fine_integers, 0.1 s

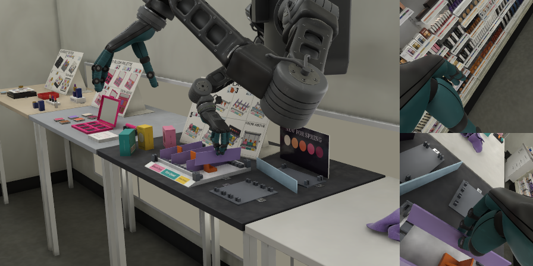R 193 -295 90, 6 4 -100, -48 88 0, 0, tips 15 38 124, 24 51 125, 5 52 125, -10 42 56. L 460 301 433, 0 0 -100, -100 0 0, 96, tips 15 12 123, 21 -106 124, 4 -106 125, -12 -107 122. Base. Camera 398 1477 617, -8 -97 -25, -100 9 -4
19268,-29530,8993,-7661,29773,291,0,1470,3801,12363,2371,5145,12539,545,5152,12537,-975,4239,5639,45992,30083,43274,-22214,22213,1,9600,1512,1203,12308,2108,-10567,12423,402,-10620,12530,-1250,-10691,12154,0,0,0

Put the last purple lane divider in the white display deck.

19415,-29188,8299,-7937,29957,1623,0,1680,5050,11899,2206,4549,12306,560,4564,12179,-972,4203,5670,45996,30079,43280,-22218,22209,-3,9600,1512,1203,12308,2108,-10567,12423,402,-10620,12530,-1250,-10691,12154,1,0,0
